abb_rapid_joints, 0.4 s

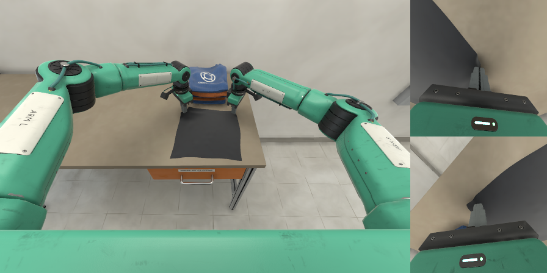R joints 74 22 -81 65 -106 83 -18, 735 -144 838, 5 1 -100, -87 49 -4, 0. L joints 89 13 -113 58 100 -69 -11, 747 104 835, 4 0 -100, 81 59 3, 2. Torso joints 624. Base. Head 0 52. Camera 133 0 1407, 61 0 -79, 0 -100 0
T_ROB_R: MoveAbsJ [73.9,21.9,-81.5,65.2,-106.3,83.2,-17.8], vmax, fine, tool0;
T_ROB_R: g_MoveTo 0.0;
T_ROB_L: MoveAbsJ [89.1,13.5,-112.8,58.0,99.9,-68.5,-10.7], vmax, fine, tool0;
T_ROB_L: g_MoveTo 1.9;
Set_torso [623.5];
Set_base [0.0,0.0,0.0];
Set_head [-0.1,51.9];

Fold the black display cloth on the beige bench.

T_ROB_R: MoveAbsJ [74.0,21.0,-81.3,63.4,-105.8,83.8,-16.5], vmax, fine, tool0;
T_ROB_R: g_MoveTo 22.8;
T_ROB_L: MoveAbsJ [89.1,13.5,-112.8,58.1,99.9,-68.5,-10.7], vmax, fine, tool0;
T_ROB_L: g_MoveTo 0.0;
Set_base [-0.1,0.0,0.0];
